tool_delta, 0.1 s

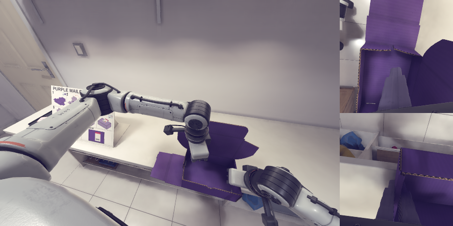R 270 522 211, 11 91 41, -97 0 25, 8. L 100 443 262, 11 99 12, -6 -11 99, 0. Base. Head 26 38. Camera 552, 0 62 79, 100 0 0

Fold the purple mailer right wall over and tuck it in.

R500500500500500500492 L466494499510491459501 B500500500
